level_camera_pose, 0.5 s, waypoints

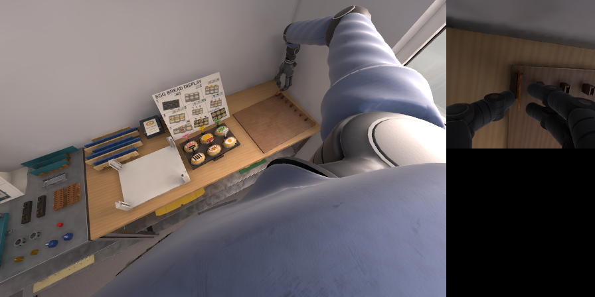R 425 782 964, 3 100 -7, 51 -8 -86, 15, tips 0 -20 177, 15 18 178, -15 19 178. Base. Head -31 60. Camera 868, 0 87 49, 100 0 0
R606695491503600493551492414015t500500500i500500500m500500500 B500500500 E500500

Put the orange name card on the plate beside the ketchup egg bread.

R606702491503600493551493414015t500501500i500499500
